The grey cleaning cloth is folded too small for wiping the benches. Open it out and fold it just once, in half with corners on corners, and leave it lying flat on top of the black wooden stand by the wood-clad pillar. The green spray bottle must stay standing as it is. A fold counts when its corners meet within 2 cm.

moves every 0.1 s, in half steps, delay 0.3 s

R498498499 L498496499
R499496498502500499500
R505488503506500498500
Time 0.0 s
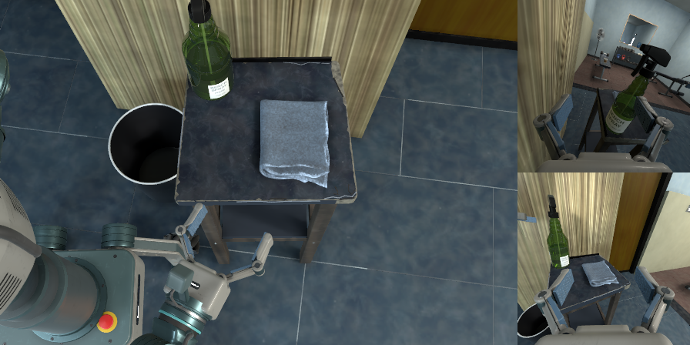C571 R490689299546507588588484455096e451707175 L452689411598506482485473405096e340723382

R513476509510500497500e511500511
R521466515515498496500e517498516
R529456521523496492500e521500523
R530444527526494489500e528502532
R530438533528490488500e532504539
R526438541528484488500e534502547
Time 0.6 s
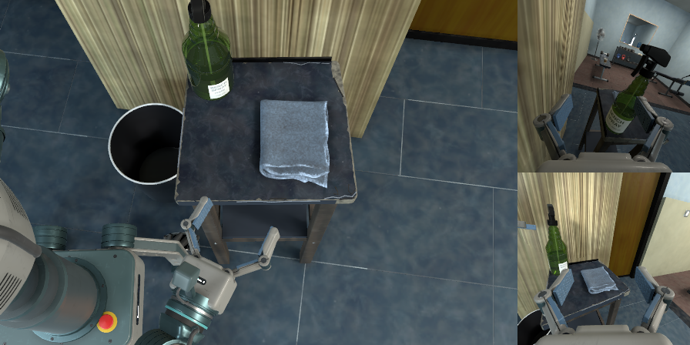C571 R493685301546500589588486455096e453707177 L452689411598507482485473405096e340723382

R518444549525476485500e536502554
R510452557518470484500e538500560
R501470564509466487500e539496566
R497488571497464488500e540490570
R494512576483464490500e539486574
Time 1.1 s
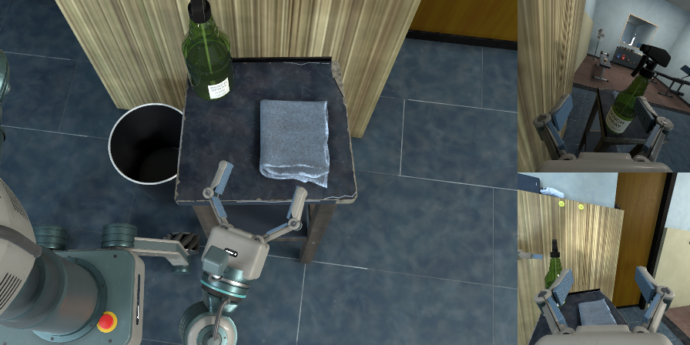C571 R500670311532474591592486463096e462706188 L452689411598507482485473405096e340723382

R499536579469466494500e536482577
R507558577458470499500e535476580
R516576570447478504500e532470578
R527590561438488507500e528466577
R538594546432500511500e523464575
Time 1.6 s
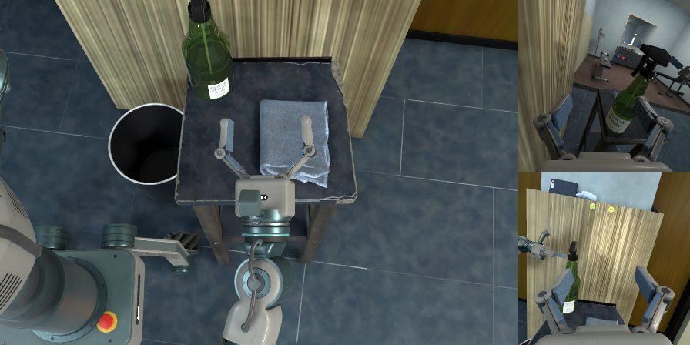C571 R501671332498480598597476497096e472704207 L452689411598507482485473405096e340723382

R548594530430510511500e518464572
R554588514430520511500e513464569
R556578499435526512500e510466564
R553564487442530508500e505468557
R548552480450532506500e502474551
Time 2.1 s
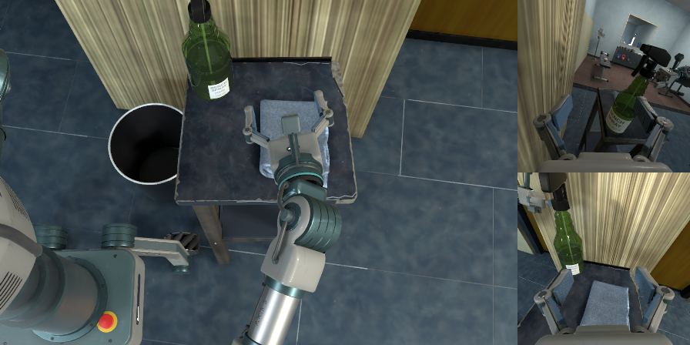C571 R511698347490539591598491515096e479695231 L452689411598507482485473405096e340723382

R542536478457532504500e500476544
R533526478468528503500e500480537
R524514481477520500500e499486527
R513506486485512500500e499492519
R503500495494506500500
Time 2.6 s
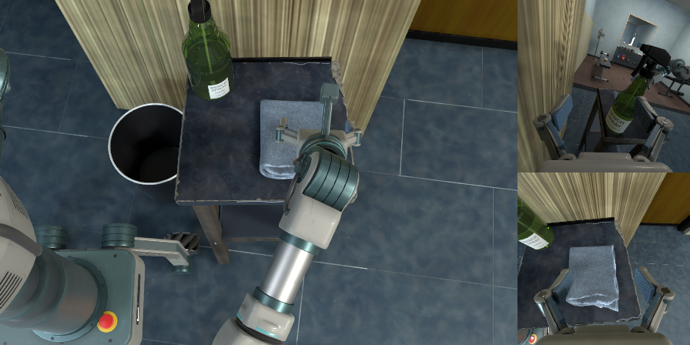C571 R523713345504574567600501492096e479689242 L452689411598507482485473405096e340723382

hold
hold
hold
R499496496
hold
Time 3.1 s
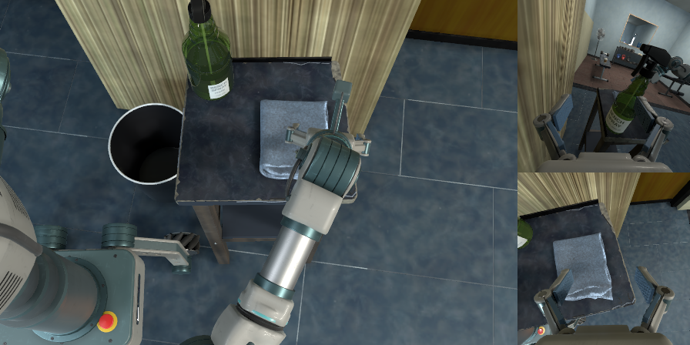C571 R527716342510582556598500481096e479687245 L452689411598507482485473405096e340723382

R496492495
R496492495
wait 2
R496506501500500500486
R495518504500500500463
R493528506
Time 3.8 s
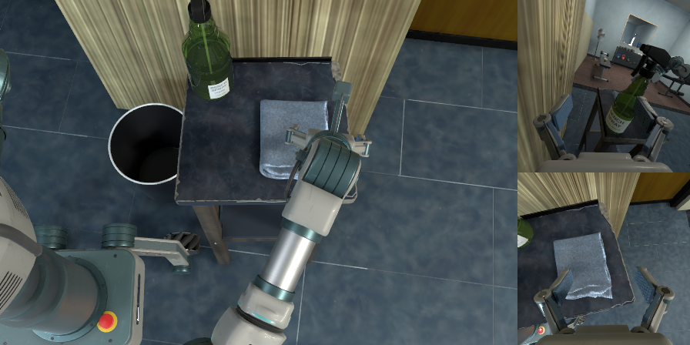C571 R527715342510582556598500481096e480687244 L452689411598507482485473405096e340723382

R493532506500500500460
R494534508500500500472
R494534508499500498481
R493532506
R495528504
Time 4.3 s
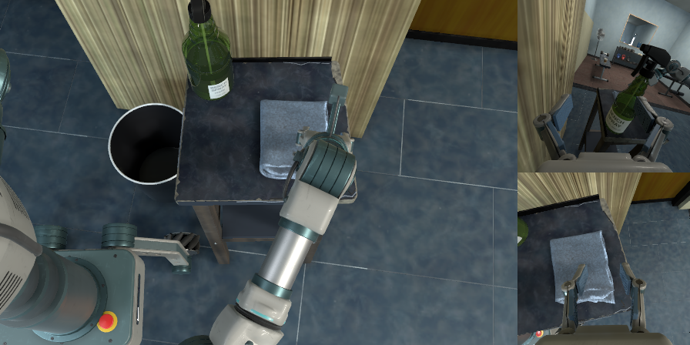C571 R526721343510582556598501481045e479690246 L452689411598507482485473405096e340723382

R496520501
R498514499
R497506497
R497500497
hold
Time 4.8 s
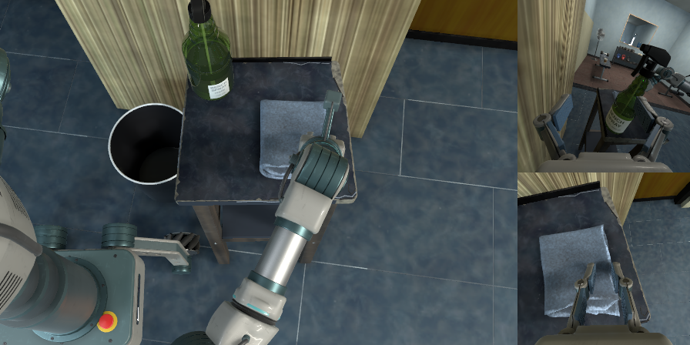C571 R526730345511582556598500481026e477694247 L452689411598507482485473405096e340723382

hold
R498504499
R498506499
R497506497
L499498498
R499506498
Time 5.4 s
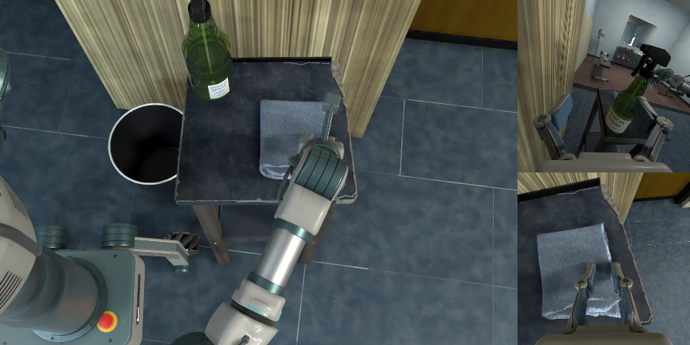C571 R526731345511582556598500481026e477695247 L452689411598507482485473405096e340723382

hold
hold
R499500496
R498496494500500500490
R499496496
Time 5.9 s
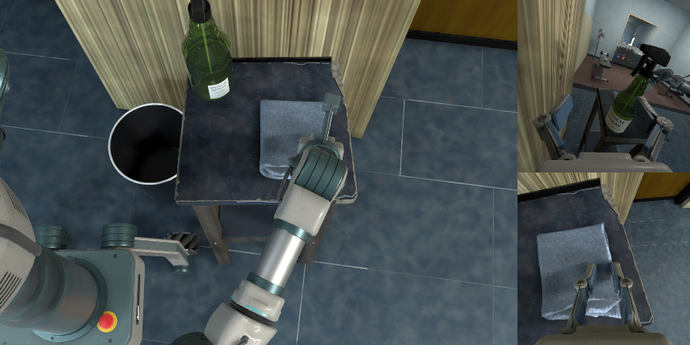C571 R525731345511582557598500481026e477695247 L452689411598506482485473405096e340723382

R498496499500500500490
R499496502500500500492
R499496502500500500493
R499496502500500500495
hold
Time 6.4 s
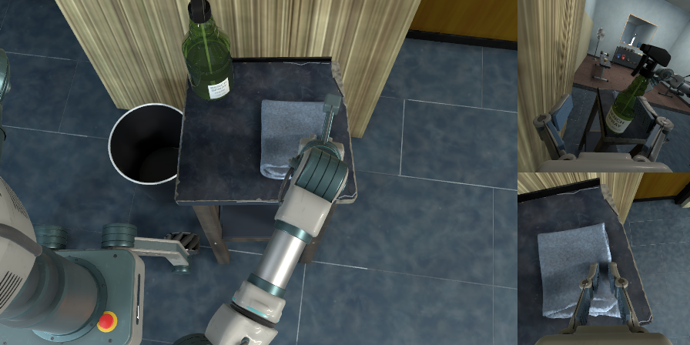C571 R526731345511582557598500481015e477695247 L452689411598507482485473405096e340723382

R496494501
R494488500
R489474499
R487460497
R487458497
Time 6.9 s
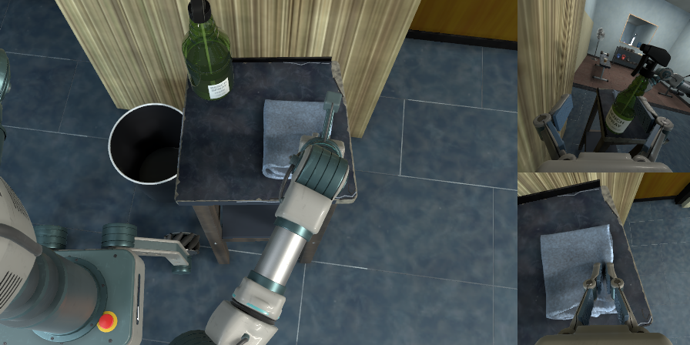C571 R526730346510582556598500481006e477694248 L452689411598507482485473405096e340723382

R487466499
R492480500
hold
hold
hold
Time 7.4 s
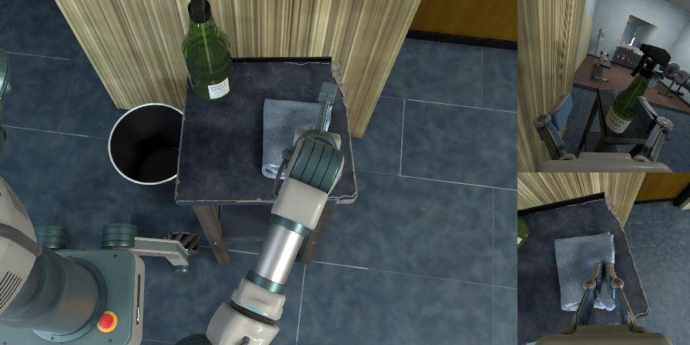C571 R523723346511582556598500481006e478691246 L452689411598507482485473405096e340723382

hold
hold
R496498499
hold
hold
hold
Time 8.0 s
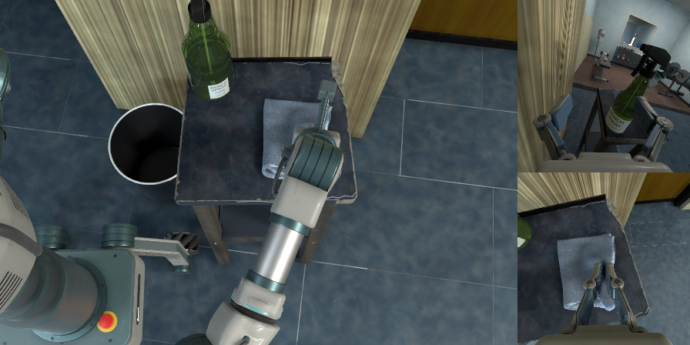C571 R523722346510582556598500481006e478691246 L452689411598507482485473405096e340723382

R503502497
R507510496
R513520494
R515526494500500500510
R515524494499500498504
R511514495499500498516
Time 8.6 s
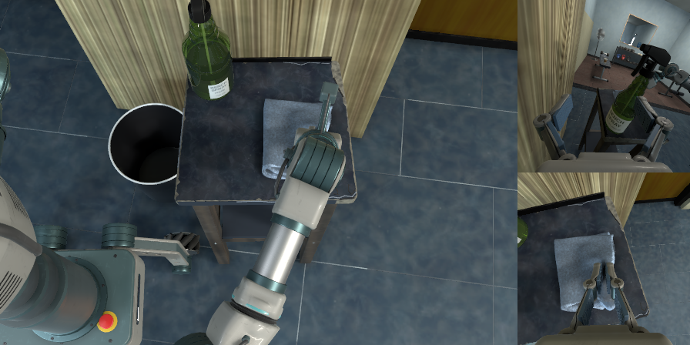C571 R524724346510582556598500482006e478691246 L452689411598507482485473405096e340723382

R505500495
R500488494502502499517
R497474490
R497466488500500500500
R495468489
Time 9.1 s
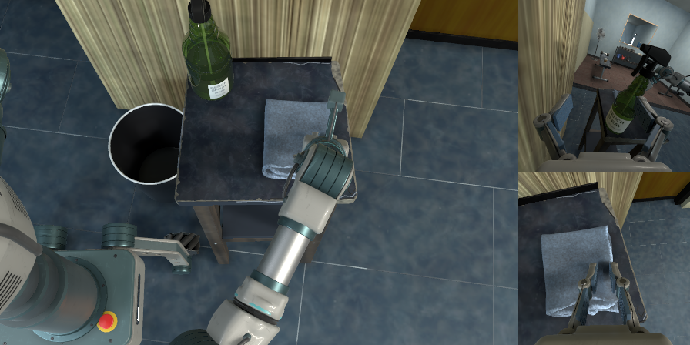C571 R527729345510582556598500482025e477693248 L452689411598507482485473405096e340723382

R495476491
R498484494
hold
hold
hold
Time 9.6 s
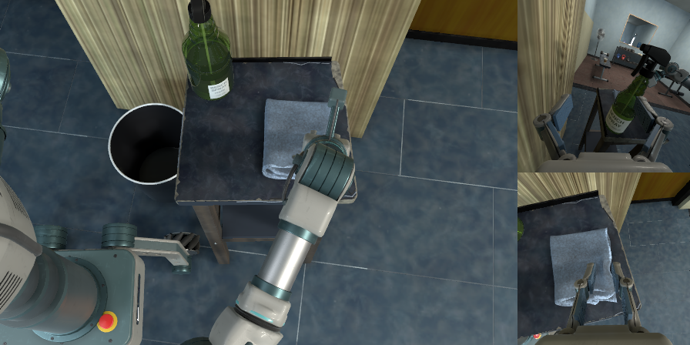C571 R527722343511582556598500481027e479691245 L452689411598507482485473405096e340723382

R495512505
R496528514
R496534516
R497532511
R497524503
R498514499
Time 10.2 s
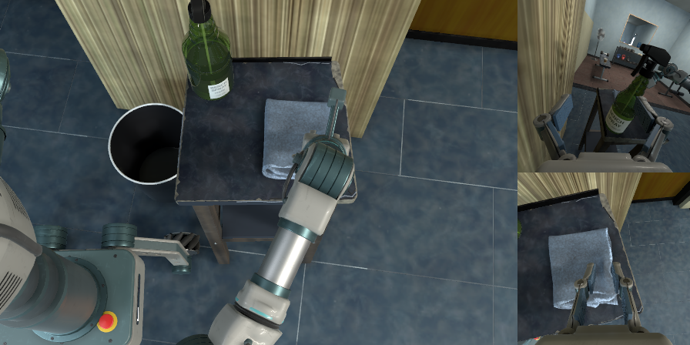C571 R527725344510582556598500481027e478691247 L452689411598507482485473405096e340723382

R498504499
hold
hold
R499498496
R499494496500500500490
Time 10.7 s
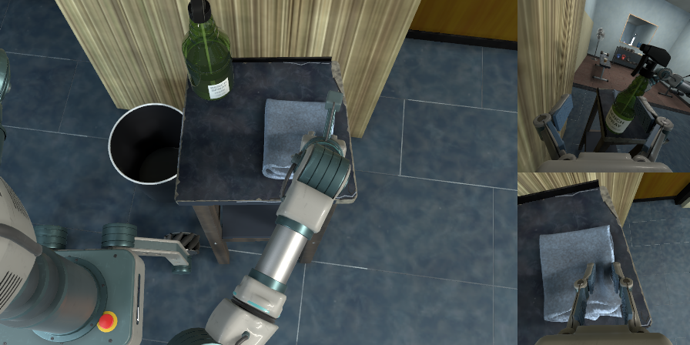C571 R526731346511582556598500481027e477694248 L452689411598507482485473405096e340723382

hold
R498494499500500500490
R498496501500500500491
R499496502499500498493
R499496502
R499496502
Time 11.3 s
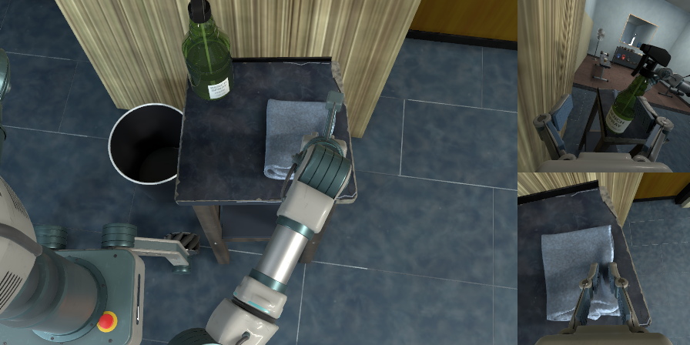C571 R527731346510582556598500481015e477694248 L452689411598507482485473405096e340723382

R496494501
R494488500
R489474499
R487460497
R487458497
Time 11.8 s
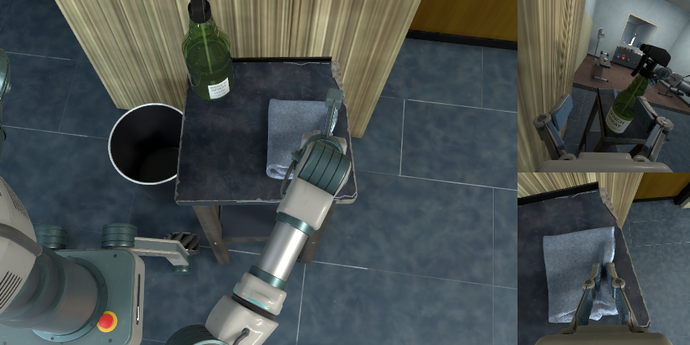C571 R527730347511582556598500481008e477693249 L452689411598507482485473405096e340723382

R487466497
R491480498
R498490499
hold
hold
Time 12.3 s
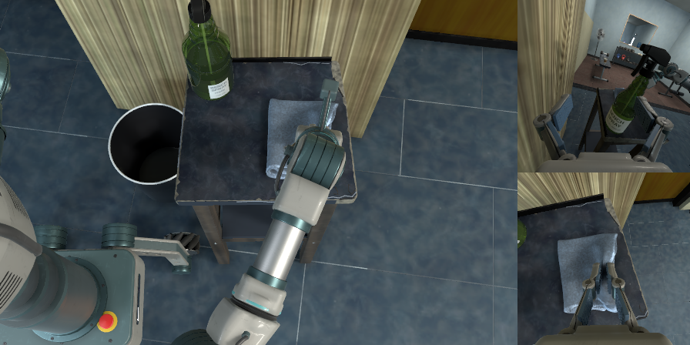C571 R524723347511582556598499481008e478690247 L452689411598507482485473405096e340723382

hold
hold
R487486497499502498500
R472472497500502494500
R453454496498504486500e504496484
R437444497495506481500
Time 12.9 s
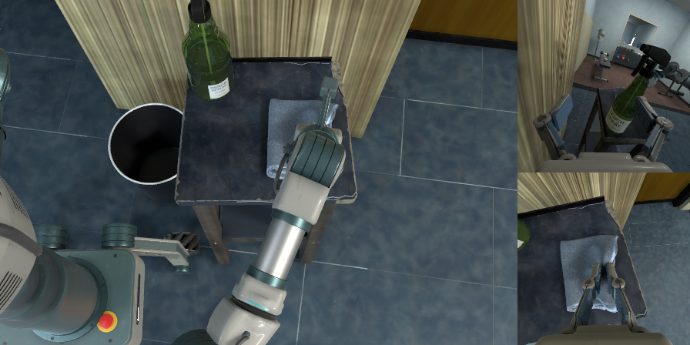C571 R524722347511582556598500481008e478690247 L452689411598507482485473405096e340723382

R421444501493508475500
R411454502492510471500
R407470503493510469500
R404490504493510469500
R405510504491510469500
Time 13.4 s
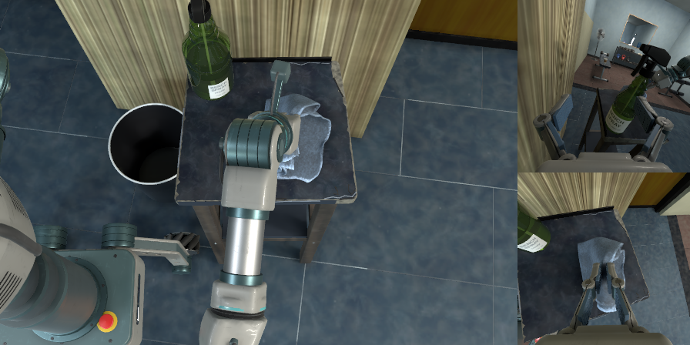C571 R508710347528581552595482476008e480687243 L452689411598507482485473405096e340723382

R410526504491510469500
R420540504492510473500
R430548503494508479500
R445550503496504485500e489500543
R454550500497502488497e491494536
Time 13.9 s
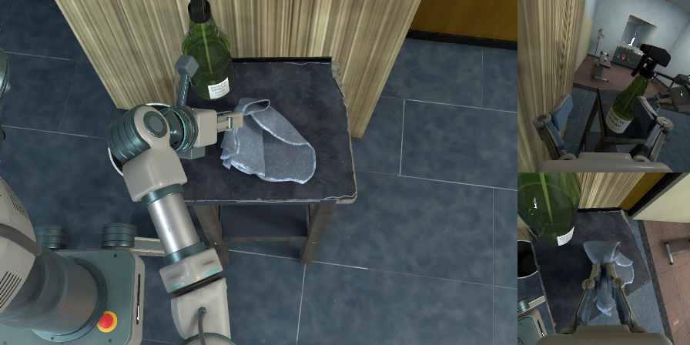C571 R484712348555572543583454470008e479685249 L452689411598507482485473405096e340723382

R466544499498502494500e491506525
R475534499499502498508
R485520498
R491504498500500500515
R491486498
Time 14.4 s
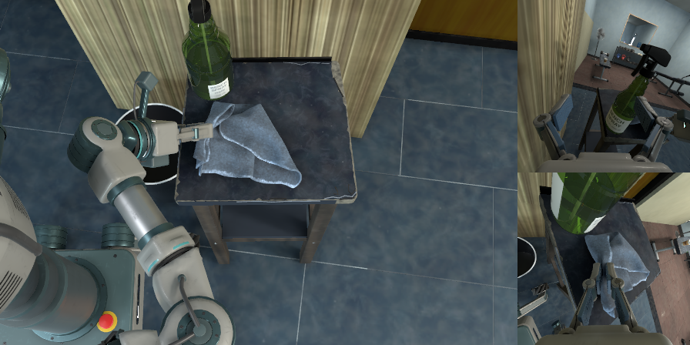C571 R472725349564566539576444468007e476687258 L452689411598507482485473405096e340723382

R491472496499498502504
R500462492499494504500
R515460487500490508500
R538468481500482516500
R559476473498476521500
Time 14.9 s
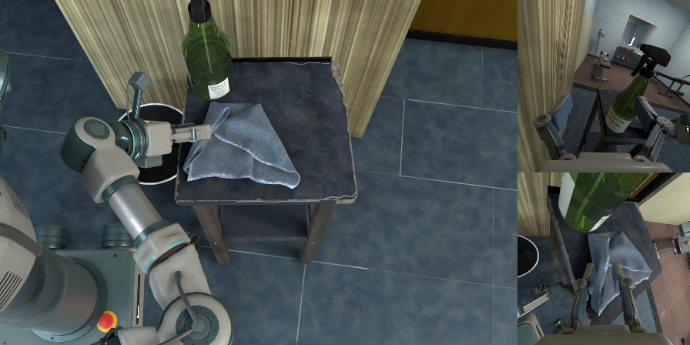C571 R470724349564567539577445469027e476687259 L452689411598507482485473405096e340723382

R570478468498472523500
R574478467501472525500
R576484468501472525500
R577492472501472525500
R580504474501472525500
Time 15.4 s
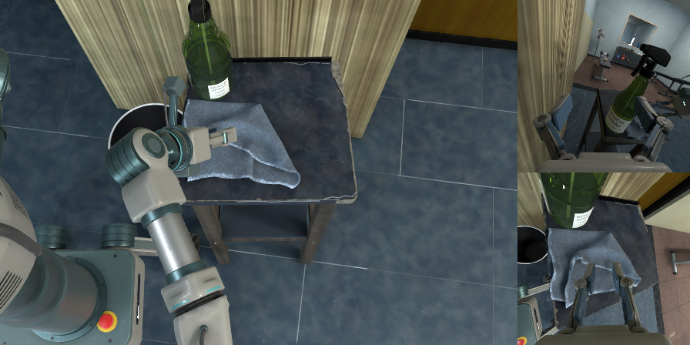C571 R483717343543576548590459486027e481683242 L452689411598507482485473405096e340723382

R582512475501470525500
R584518474501470525500
R582518475500472523500
R578518476498474521500
R573516478499474519500
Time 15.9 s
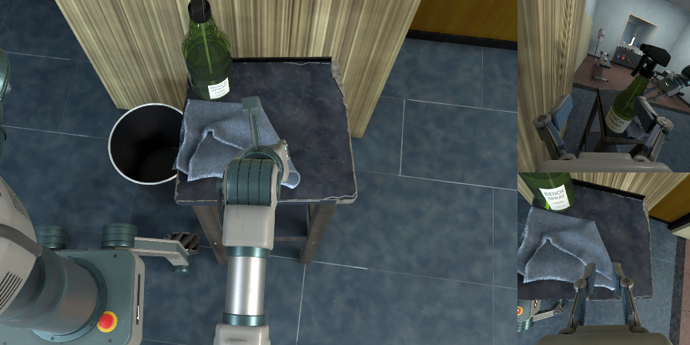C571 R505718336510583555598481511027e482682228 L452689411598507482485473405096e340723382

R553510483500480515500
R534506488501488510500
R515500494499494504500
hold
hold
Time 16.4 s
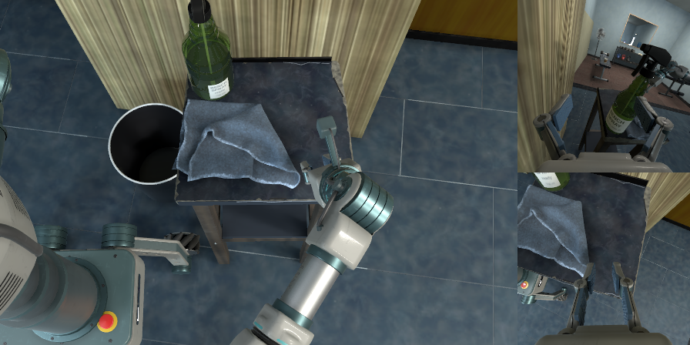C571 R524722331482582555595499532027e481683239 L452689411598507482485473405096e340723382

hold
R484494500499504498500
R466490503499508498500
R441486506500514500500
R422480509500520500500
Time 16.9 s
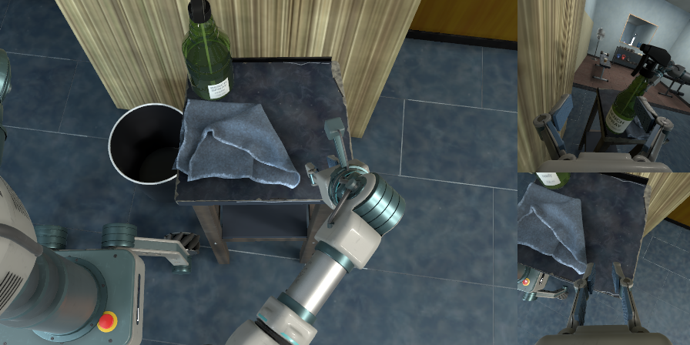C571 R525722331480582554594500534027e481683243 L452689411598507482485473405096e340723382

R408478513500522500500
R402476515502524501500
R402482515502524501500
R402492515500524500500
R402502515500524500500e498508501
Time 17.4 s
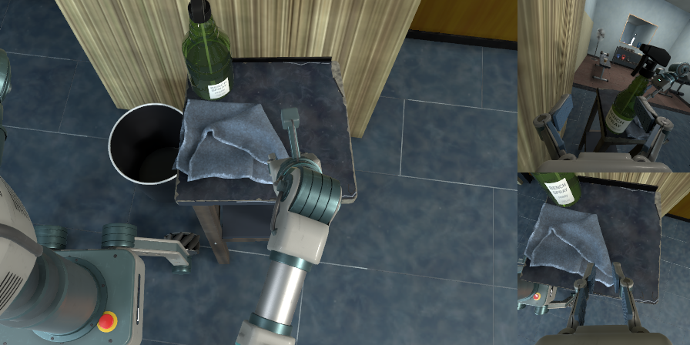C571 R507719334490582556598500518027e482684230 L452689411598506482485473405096e340723382

R403510517501524502500
R405514516501524502500
R413512514501522502500
R434510510501516502500
R456506506500512500500
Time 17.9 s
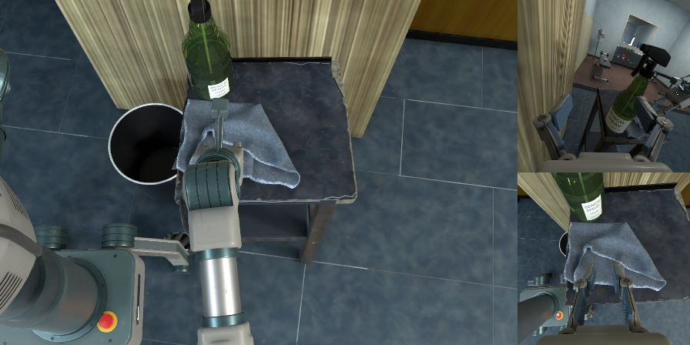C571 R481719338503582557600500495027e482685227 L452689411598507482485473405096e340723382

R478502502500506500500
hold
hold
hold
hold
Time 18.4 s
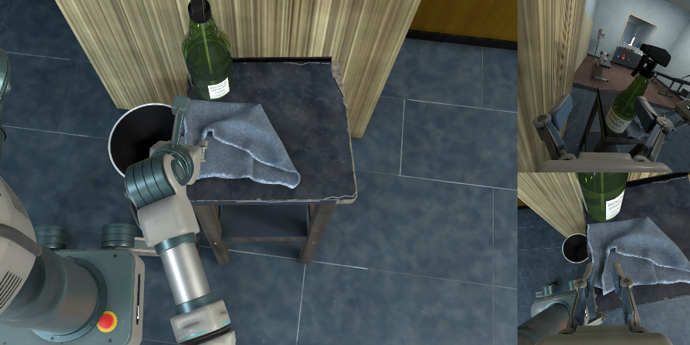C571 R468722340510582557599500483027e481688232 L452689411598507482485473405096e340723382

R499514496
R499530496
R499536498
R499534498
R499524496
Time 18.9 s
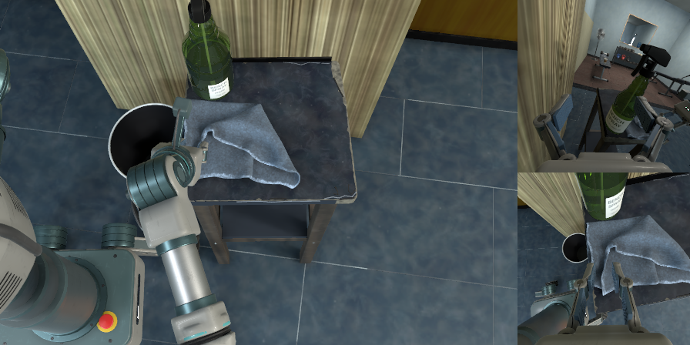C571 R469724340510582556599500483027e481688232 L452689411598507482485473405096e340723382

R497514497
R498506499
R498502499500500500497
R498502499500500500508
hold
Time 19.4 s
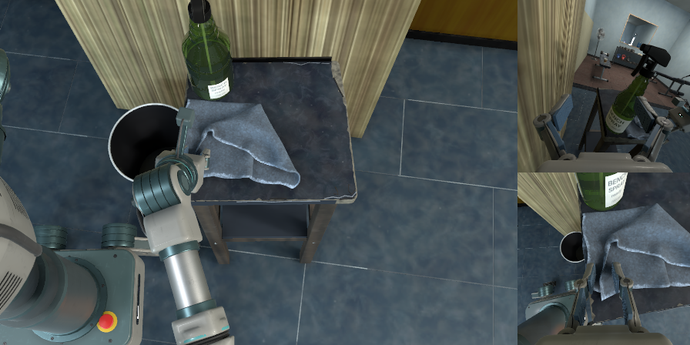C571 R469731340510582557599500483028e479693231 L452689411598507482485473405096e340723382

hold
hold
R497496497
R497492497499500502490
hold
R498494501500500500490
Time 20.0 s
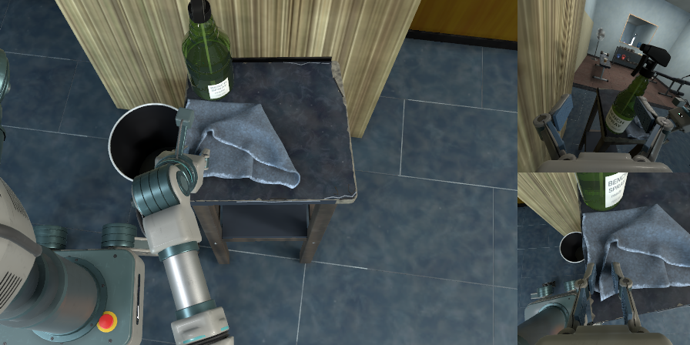C571 R469731340510582557599499483026e479693231 L452689411598507482485473405096e340723382

R499496502500500500492
R499496502500500500492
R499496502
R500496500500500500495
R500494500
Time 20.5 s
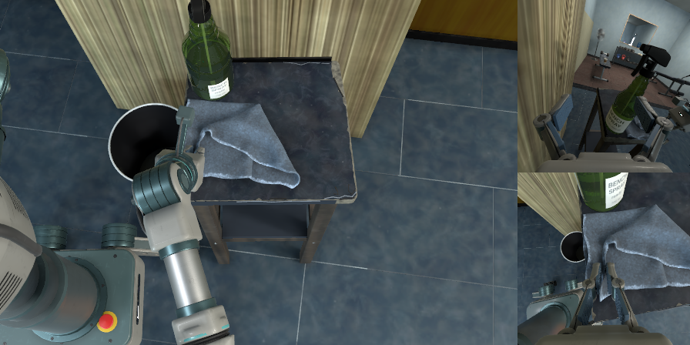C571 R469731340509582556599500483005e480693232 L452689411598507482485473405096e340723382

R502488499
R506474498
R512462497
R512460497
R510466497
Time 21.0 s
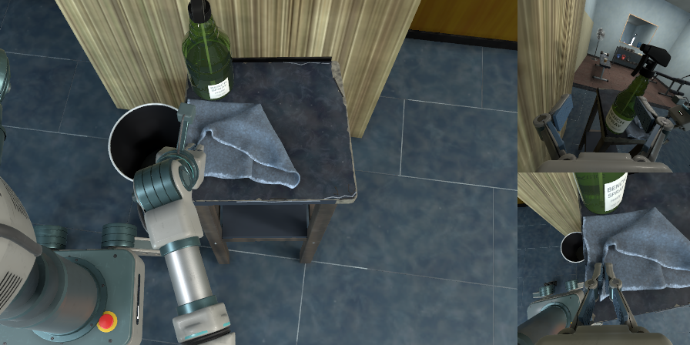C571 R469729341509582556599500483002e480692232 L452689411598507482485473405096e340723382

R503480497
hold
hold
hold
hold
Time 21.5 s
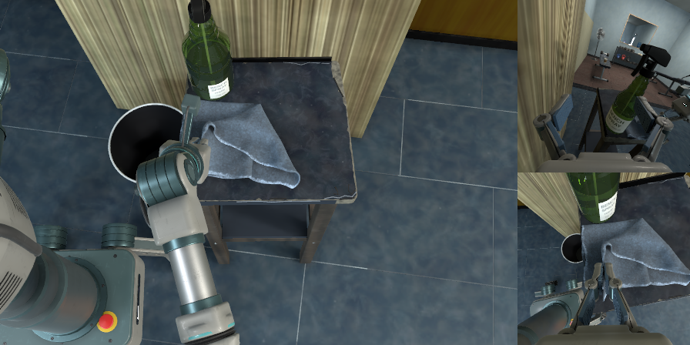C571 R472722340509582556599500483002e481688232 L452689411598507482485473405096e340723382

R499496498
Re501492502
hold
hold
R498498499
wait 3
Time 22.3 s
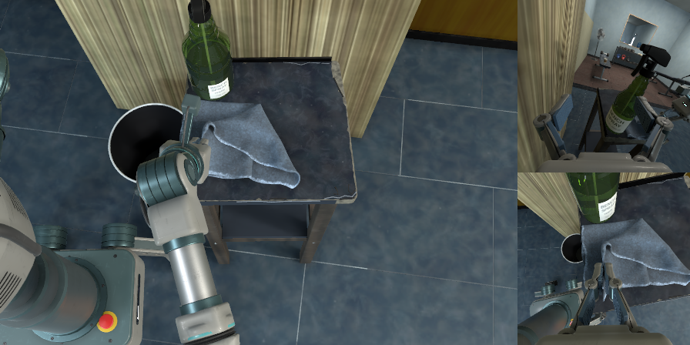C571 R472722341509582556599500483002e481687232 L452689411598507482485473405096e340723382

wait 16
R499496498
R508488498501500502500
R518478499501502504500
R534464501502502508500
R546454502503502512500
R559450504504502515500
R566454506505502517500
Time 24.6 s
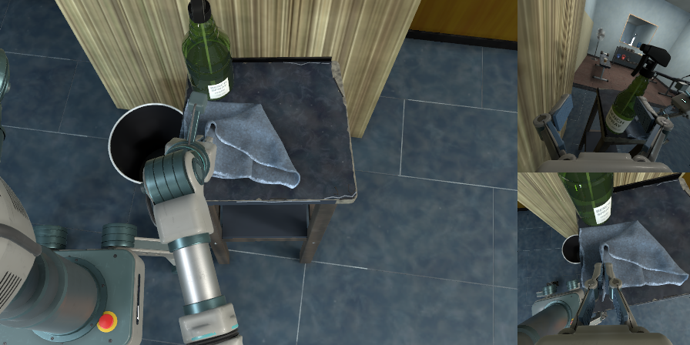C571 R475719341508582557598503483002e481686232 L452689411598507482485473405096e340723382

R571466509507502517500
R575478510507502519500
R575492510506504521500
R576504512505504519500
R574518511505504517500
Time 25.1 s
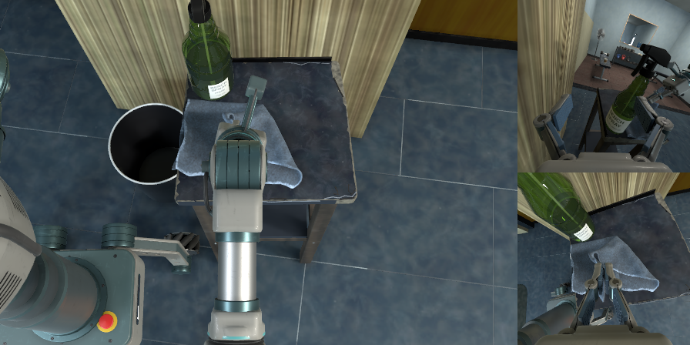C571 R495708343494580560596521482002e482682234 L452689411598507482485473405096e340723382

R568526506505504517500
R556532501504504515500
R546532495504504513500
R531526493503502510500
R519516493502502506500
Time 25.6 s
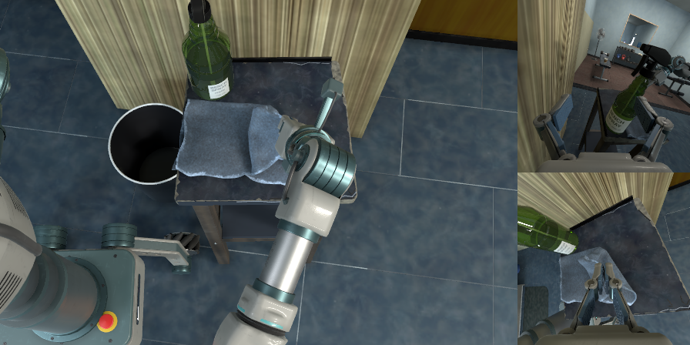C571 R512713346482575564591538481002e481684242 L452689411598507482485473405096e340723382

R507506496
hold
hold
R499492502499504498500
R502484508501506498500
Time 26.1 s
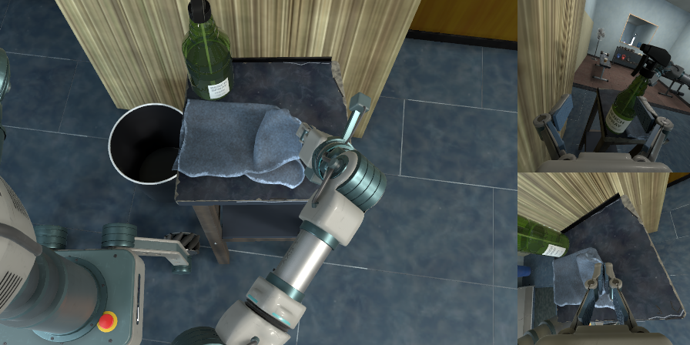C571 R519718345478573565588544480002e479686248 L452689411598507482485473405096e340723382

R504470515501512496500
R508462523501518496500
R509458526500520494500
R511458530502520493500
R513464532502520493500
